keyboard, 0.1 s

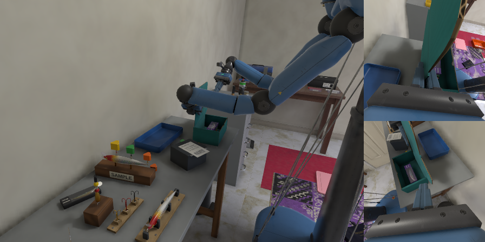R 219 358 1369, -44 70 -56, -79 0 62, 0. L 96 409 1137, 32 61 72, 91 0 -41, 9. Base. Camera 1402, 1 38 93, 100 -4 0

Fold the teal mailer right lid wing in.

R> a18 f2 w5 L> x2
